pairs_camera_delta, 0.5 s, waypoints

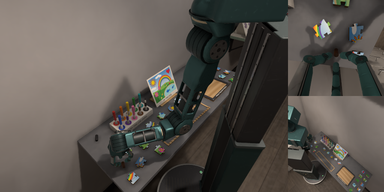R -109 315 895, 7 76 64, 43 56 -71, 26, tips 0 -21 152, 19 11 153, -18 11 152. Base. Camera 873, -7 -77 -64

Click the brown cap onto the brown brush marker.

position x=+3 y=+27 z=+20 rotation rx=+0.2 ry=-0.4 rz=-0.3 grip=+1 index index_x=+0 index_y=+0 index_z=-1 middle middle_x=+0 middle_y=+0 middle_z=-1 | base forward=+0 left=+0 turn_left=+0.0
